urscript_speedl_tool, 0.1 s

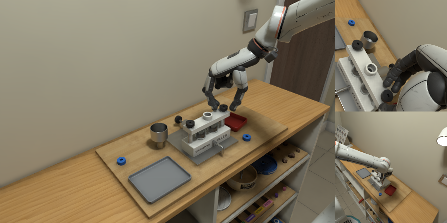R 169 429 738, 0 100 -1, -93 0 37, 34, tips 21 38 176, 34 95 178, 8 93 178, -14 57 87, -31 55 80. Base. Camera 577, -2 52 85, 100 4 0

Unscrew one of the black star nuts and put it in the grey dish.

speedl(in_tool([-0.004, -0.002, 0.006, 0.07, -0.03, 0.91]), a=5)
rq_move(192)
set_thumb([0.000, 0.000, 0.000])
set_index([0.000, 0.000, 0.000])
set_middle([0.000, 0.000, 0.000])
set_ring([0.000, 0.000, 0.000])
set_little([0.000, 0.000, 0.000])
set_base([0.000, 0.000, 0.00])
